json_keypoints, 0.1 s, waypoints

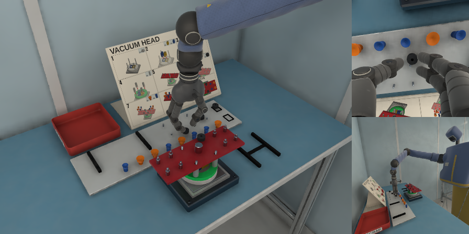R 832 -154 55, -1 2 -100, 8 100 2, 24, tips 0 -24 177, 15 23 178, -15 23 178. Base. Camera 101 261 755, 70 -35 -63, -45 -89 0
{"arm": {"points": [832.4, -156.0, 175.0, 830.0, -176.2, 54.7, 833.4, -132.0, 55.4], "thumb": [0.0, -24.2, 176.7], "index": [15.2, 22.6, 178.5], "middle": [-15.2, 22.8, 178.3]}, "base": [0.0, 0.0, 0.000]}

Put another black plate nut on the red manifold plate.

{"arm": {"points": [832.5, -155.6, 165.6, 830.4, -175.5, 45.2, 834.1, -131.4, 46.0], "thumb": [0.0, -24.4, 177.0], "middle": [-15.2, 22.3, 178.6]}, "base": [-0.4, 0.6, 0.000]}
